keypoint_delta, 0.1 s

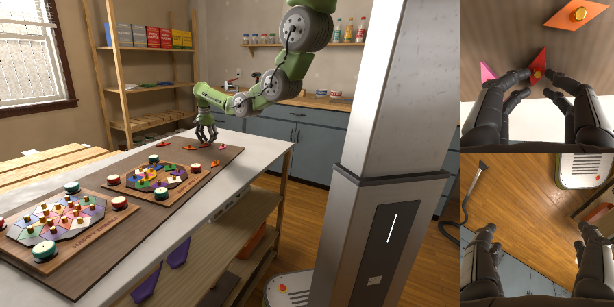R 774 295 1109, 0 100 0, -98 0 -20, 126, tips 18 -74 147, 18 74 147, -18 74 147, -18 -74 147. L -113 406 1179, 5 99 9, -87 0 49, 21, tips 19 19 146, 18 -18 146, -18 -18 147, -18 18 146. Base. Camera 442, 1 37 93, 100 -2 0

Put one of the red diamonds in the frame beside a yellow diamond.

R500500500 L499500500505500498497500502t500497500i500503500m500504500r500497500 B500500500
